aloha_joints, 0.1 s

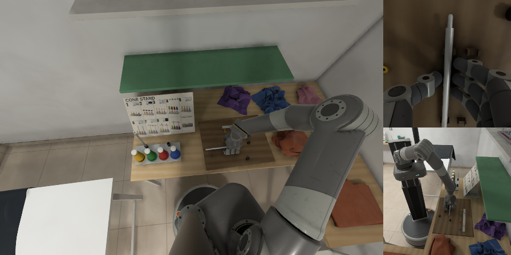R joints -24 64 29 112 -83 31 -142, 347 354 33, 0 0 -100, -41 -91 0, 18, tips 0 -21 176, 30 19 178, 0 20 178, -30 20 178. Torso joints 929. Base. Head 59 64. Camera -28 210 977, 23 37 -90, 86 -52 0
[-0.427, 1.109, 0.508, 1.961, -1.454, 0.543, -2.478, 0.12, 0.000, -0.021, 0.176, 0.030, 0.019, 0.178, 0.000, 0.020, 0.178, -0.030, 0.020, 0.178, 0.929, 0.000, 0.000, 0.000, 1.028, 1.118]

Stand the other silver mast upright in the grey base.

[-0.427, 1.109, 0.508, 1.962, -1.454, 0.543, -2.477, 0.05, 0.000, -0.016, 0.176, 0.030, 0.015, 0.178, 0.000, 0.014, 0.178, -0.030, 0.016, 0.178, 0.929, 0.000, 0.000, 0.000, 1.025, 1.118]
